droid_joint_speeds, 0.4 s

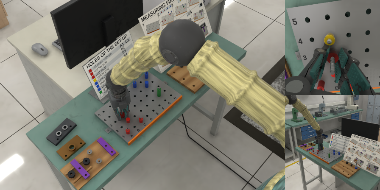R joints 117 -15 0 83 13 -33 21, 829 -64 47, 0 0 -100, -32 -95 0, 22. Torso joints 767. Camera 136 357 1212, 48 -38 -79, -64 -77 -3

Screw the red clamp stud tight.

[0.01, 0.01, 0.01, 0.01, -0.02, 0.00, -0.04, 0.67, 0.001]
